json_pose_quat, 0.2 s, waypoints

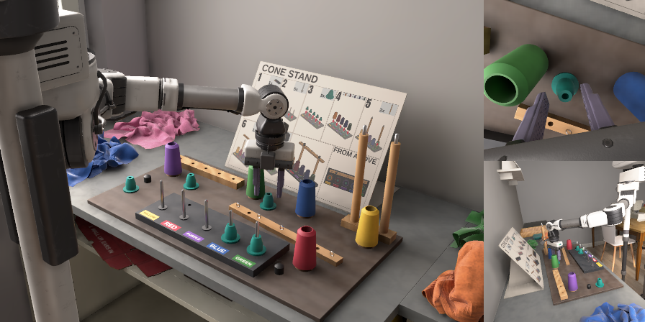R 794 24 55, 0 1 -100, 49 -87 0, 42. Base. Camera -161 -653 687, 71 56 -43, 63 -78 1
{"arm": {"position": [0.794, 0.024, 0.055], "rotation": [0.002, -0.968, -0.252, -0.002], "gripper": 0.042}, "base": [0.000, 0.000, 0.000]}

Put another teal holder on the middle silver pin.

{"arm": {"position": [0.794, 0.023, 0.038], "rotation": [-0.001, -0.970, -0.244, -0.003]}}
